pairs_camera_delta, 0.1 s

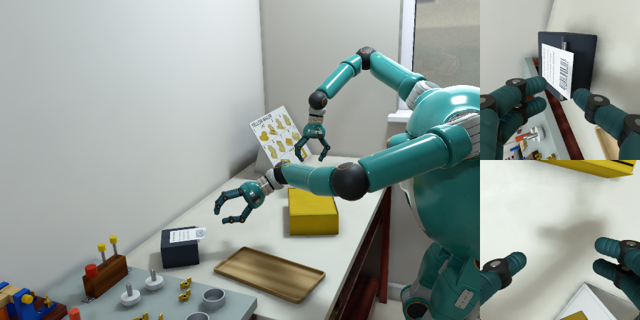R 284 -5 1714, -7 96 28, -98 -2 -17, 63, tips 0 -41 140, 12 40 141, -12 39 141. L -55 171 1342, -83 56 5, 55 78 31, 25, tips 0 22 145, 12 -21 146, -12 -21 146. Base. Camera 693, -7 -95 -30

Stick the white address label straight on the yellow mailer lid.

R: position x=+0 y=+0 z=+0 thumb thumb_x=+0 thumb_y=+1 thumb_z=+0 index index_x=+0 index_y=+0 index_z=+0 middle middle_x=+0 middle_y=-1 middle_z=+1 | L: position x=-4 y=+11 z=+1 grip=+1 thumb thumb_x=+0 thumb_y=+0 thumb_z=+0 index index_x=+0 index_y=+0 index_z=+0 middle middle_x=+0 middle_y=+0 middle_z=+0
